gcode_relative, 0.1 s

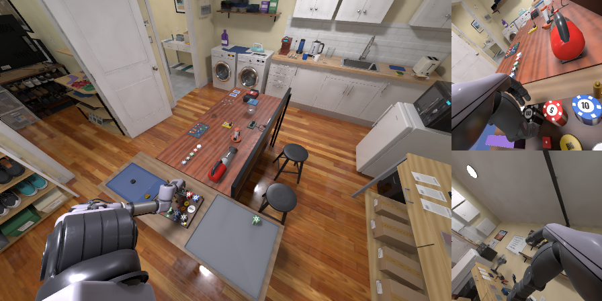R 317 -250 429, 88 0 -47, 47 0 88, 96, tips 15 -12 123, 26 105 124, 5 106 125, -16 106 122, -40 102 103. L 191 610 90, 0 0 -100, -51 -86 0, 46, tips 15 -16 124, 23 -77 125, 5 -77 125, -12 -41 60, -27 -38 54. Base. Head 59 48. Camera 200 68 998, 34 57 -74, 86 -51 0

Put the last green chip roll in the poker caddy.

T2 G91 G1 X15.8 Y-19.4 Z3.2 A0.1 B0.0 C-3.2 S47.3
T2 M100 (ring) 0.1 0.9 2.7
T2 M100 (little) 0.2 0.5 2.2
